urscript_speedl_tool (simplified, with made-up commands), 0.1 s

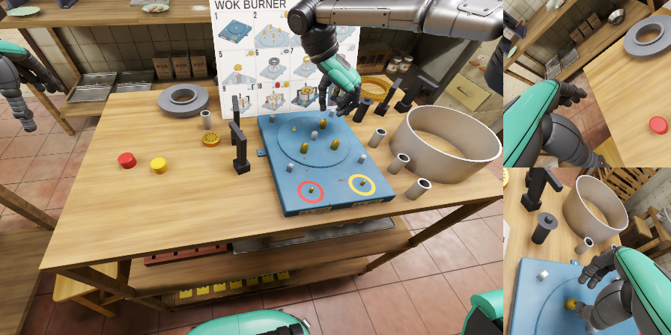R 213 326 462, -1 100 -1, 95 0 -32, 25, tips 12 27 124, 25 66 125, 6 68 126, -10 42 58, -22 41 52. L -374 244 337, 0 100 0, 18 0 -98, 96, tips 15 12 123, 21 -106 124, 4 -106 125, -13 -107 122, -28 -104 102. Base. Head -10 42. Camera 422, 2 78 63, 100 -3 0

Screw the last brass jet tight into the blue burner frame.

right: speedl(in_tool([0.087, 0.181, -0.081, 0.00, 0.02, -0.78]), a=5)
right: rq_move(135)
right: set_thumb([0.000, 0.000, 0.000])
right: set_index([-0.005, 0.010, 0.002])
right: set_middle([0.000, 0.000, 0.000])
right: set_ring([0.000, 0.002, 0.014])
right: set_little([0.002, -0.007, 0.014])
left: speedl(in_tool([0.000, 0.000, 0.000, 0.00, 0.00, 0.00]), a=5)
left: rq_move(0)
left: set_thumb([0.000, 0.000, 0.000])
left: set_index([0.000, 0.000, 0.000])
left: set_middle([0.000, 0.000, 0.000])
left: set_ring([0.000, 0.000, 0.000])
left: set_little([0.000, 0.000, 0.000])
set_base([0.000, 0.000, 0.00])
set_head([0.00, 0.00])
